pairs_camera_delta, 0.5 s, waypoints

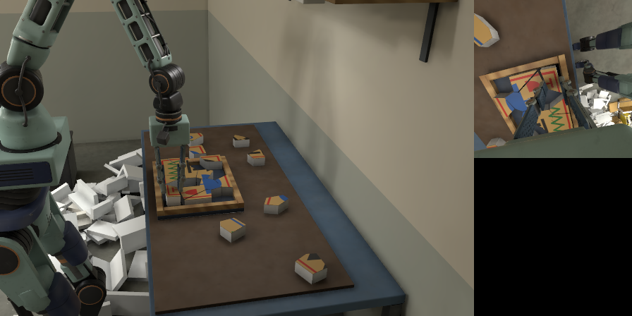R -172 68 1218, -3 90 44, -98 7 -21, 31. Base. Camera 683, 1 -90 -44

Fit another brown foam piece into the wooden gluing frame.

position x=+0 y=+6 z=+3 rotation rx=-0.3 ry=+0.2 rz=-0.4 grip=+19 | base forward=+0 left=+0 turn_left=+0.0
